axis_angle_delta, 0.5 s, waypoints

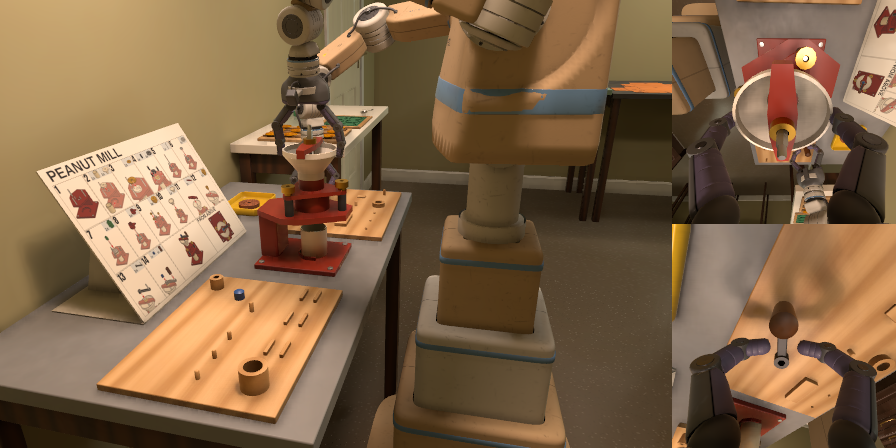R 444 -284 45, -3 6 -100, -87 -50 0, 28, tips 0 -23 130, 0 22 131. L 363 14 241, 1 -12 -99, 100 3 0, 102, tips 0 58 146, 0 -61 146. Base. Camera 64 969 478, 23 -90 -37, -97 -24 -2

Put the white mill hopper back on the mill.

right position: 0.0 0.2 -3.2; rotation: -0.48 -0.85 0.23 0.1; gripper: 2.8; thumb: 0.0 0.0 0.0; index: 0.0 0.0 0.0
left position: 0.0 0.1 0.3; rotation: 0.56 -0.17 -0.81 0.5; gripper: 12.6; thumb: 0.0 1.6 -0.1; index: 0.0 -1.5 0.0
base: 0.0 0.0 0.0
